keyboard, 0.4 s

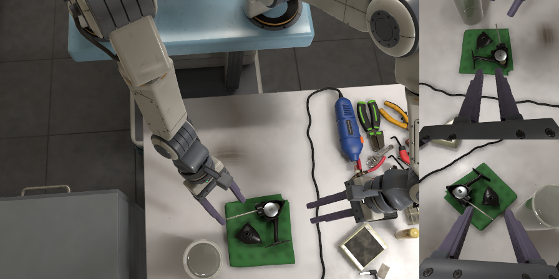R 46 866 115, 46 78 -43, -68 0 -73, 54. L 225 842 104, -60 79 -11, -18 0 98, 20. Camera 980, 0 95 30, 100 0 0

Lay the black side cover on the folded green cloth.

R> a9 r10 w11
